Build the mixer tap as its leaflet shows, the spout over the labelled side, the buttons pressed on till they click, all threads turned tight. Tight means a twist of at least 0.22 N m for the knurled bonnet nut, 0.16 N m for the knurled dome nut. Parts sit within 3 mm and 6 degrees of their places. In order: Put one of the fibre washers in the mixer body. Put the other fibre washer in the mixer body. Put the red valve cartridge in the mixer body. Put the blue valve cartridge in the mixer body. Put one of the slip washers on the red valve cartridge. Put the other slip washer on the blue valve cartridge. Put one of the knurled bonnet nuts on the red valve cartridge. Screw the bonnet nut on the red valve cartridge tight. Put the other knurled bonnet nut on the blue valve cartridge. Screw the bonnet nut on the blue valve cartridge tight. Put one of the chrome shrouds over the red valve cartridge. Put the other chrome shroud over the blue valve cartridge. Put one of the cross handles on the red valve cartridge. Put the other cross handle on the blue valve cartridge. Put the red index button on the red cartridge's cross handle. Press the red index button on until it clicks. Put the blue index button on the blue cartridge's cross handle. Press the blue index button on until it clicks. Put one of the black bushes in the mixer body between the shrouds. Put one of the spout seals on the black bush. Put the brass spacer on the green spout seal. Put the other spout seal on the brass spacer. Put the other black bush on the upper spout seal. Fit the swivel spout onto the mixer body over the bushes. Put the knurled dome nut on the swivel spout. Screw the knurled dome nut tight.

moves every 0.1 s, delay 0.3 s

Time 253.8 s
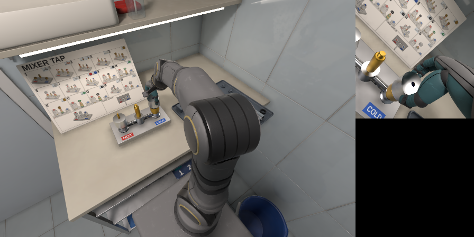C549 R472616377499600499446500584045t513510604i520568605m505567605e512545287 E466550

hold
R500500500
hold
R500501500t499514498m501494499
R500501500
R500502500
R500502500
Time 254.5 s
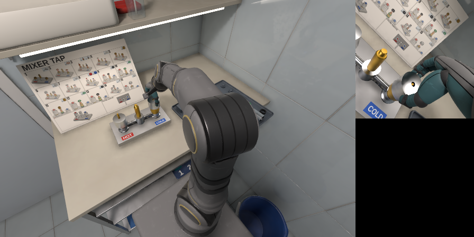C549 R472617377499600499446500584045t513510604i520568605m505568605e512545287 E466550

R500503500
R500505500
R500506501
R500506501t502514498
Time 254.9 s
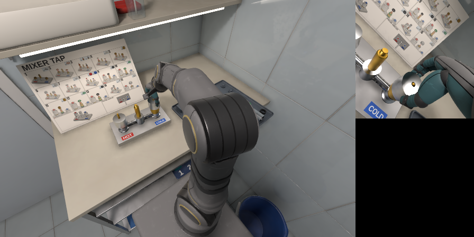C549 R472618377499600499446500584045t511510604i520568605m506568605e512545287 E466550

R500506501
R500506500
R500506500
R500506500
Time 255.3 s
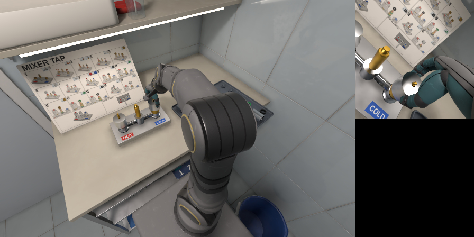C549 R472619377499600499446500584045t511510604i520568605m506568605e511545288 E466550

R500506501
R500506501
R500505501
hold
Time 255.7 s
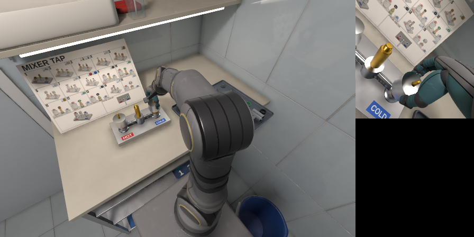C549 R472622377499600499446500584045t512510604i520568605m506568605e511545288 E466550

hold
hold
hold
hold
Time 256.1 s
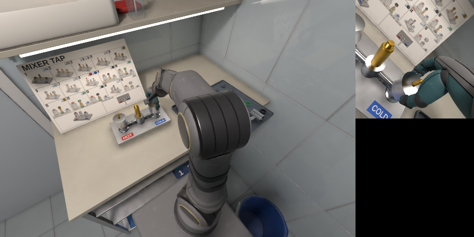C549 R472623377499600499446500584045t512510604i520568605m506568605e510545289 E466550

Rt502511499i499494499m500495499
Rt501504500i500498500m500498500
Rt500499500i500501500m500501500
Rt499499500i500501500m500502500
Rt499498500i500502500m500502500
Rt500498500i500503500m500503500
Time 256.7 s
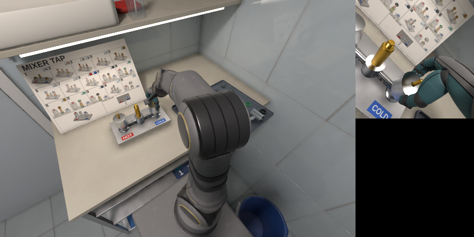C549 R472623377499600499446500584047t513509604i520568605m506568606e510545289 E466550

Rt500495500i500505500m500505500
Rt500496500m500504500
Rt500498500
hold
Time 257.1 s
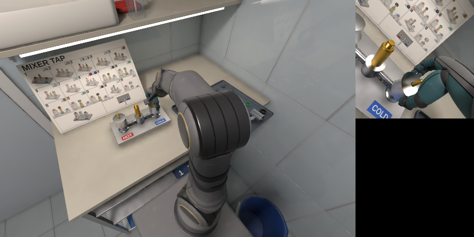C549 R472623377499600499446500584052t512507604i520572605m506572605e510545289 E466550

Rt501500500
R500494501
R500488501
R500484500501500499500
R500484500502501499500
R500488500
